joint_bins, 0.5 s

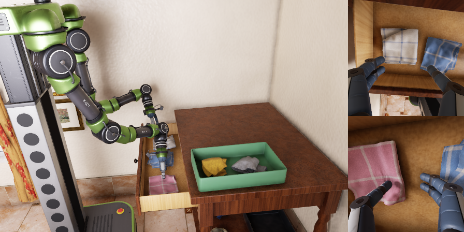R joints -37 18 56 -32 -104 -47, 444 -24 643, -1 -7 -100, 8 99 -7, 59, tips 0 -39 146, 12 38 146, -12 38 147. L joints 23 -5 104 42 -106 67, 443 286 762, 21 -2 -98, -8 -100 0, 90, tips 0 54 146, 12 -53 147, -12 -52 147. Torso joints 601. Base. Camera 363 -1187 1542, 12 89 -43, 99 -16 -5

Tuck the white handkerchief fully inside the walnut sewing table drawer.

127 125 142 130 121 124 141 128 123 128 128 132 128 128 132 128 128 128 128 128 128 128 181 128 128 128 128 128 128 128 128 128 128 128 128 128
